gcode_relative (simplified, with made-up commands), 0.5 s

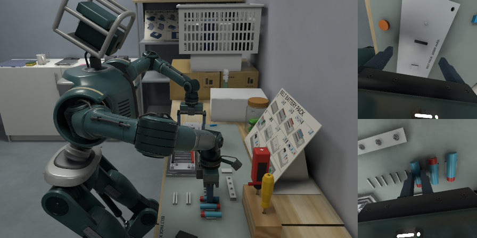R 422 -197 28, 1 -1 -100, 1 -100 1, 17. L 366 335 47, 0 0 -100, 100 -5 0, 110. Base. Camera 355 -1007 643, -4 92 -38, 100 3 -1

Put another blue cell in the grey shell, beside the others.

T1 G91 G1 X-3.8 Y11.2 Z41.8 A-1.0 B-0.1 C-14.3 S10.7
